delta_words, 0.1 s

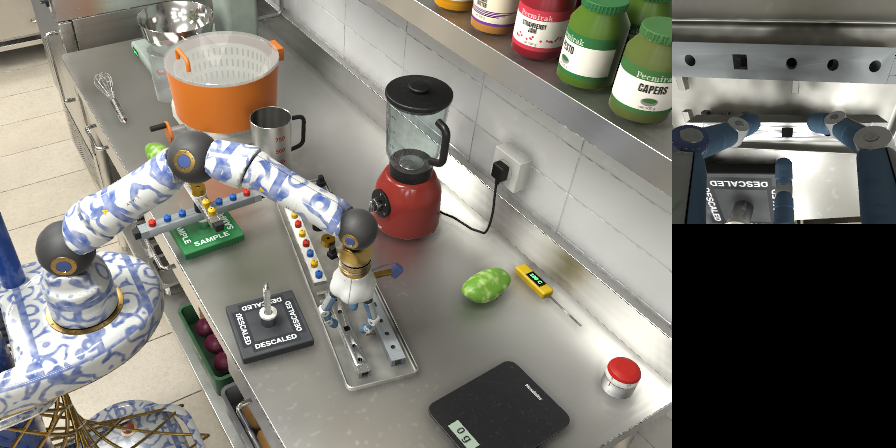R 50 1050 925, -2 100 5, -20 4 -98, 51, tips 0 -34 146, 29 17 147, -29 17 147. Base. Camera 1107, 1 65 76, 100 -2 0

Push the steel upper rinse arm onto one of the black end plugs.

R right 1 down 19 near 2 tipaway 0 open 1t500500501i500500500m500501500 B500500500
